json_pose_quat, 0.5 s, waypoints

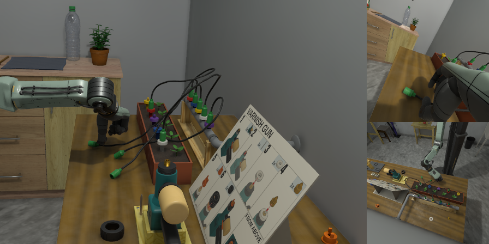R 236 424 34, -21 5 -98, -50 85 15, 15, tips 22 32 129, 23 81 130, 7 52 89, -13 48 80. Base. Camera 1332 -272 564, -69 64 -33, 66 74 7
{"arm": {"position": [0.236, 0.424, 0.034], "rotation": [0.094, 0.267, -0.958, -0.051], "gripper": 0.015, "thumb": [0.022, 0.032, 0.129], "index": [0.023, 0.081, 0.130], "middle": [0.007, 0.052, 0.089], "ring": [-0.013, 0.048, 0.080]}, "base": [0.000, 0.000, 0.000]}

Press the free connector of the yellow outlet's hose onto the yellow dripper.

{"arm": {"position": [0.211, 0.398, 0.032], "rotation": [0.187, 0.313, -0.930, 0.057], "thumb": [0.022, 0.031, 0.129], "index": [0.023, 0.081, 0.131]}}
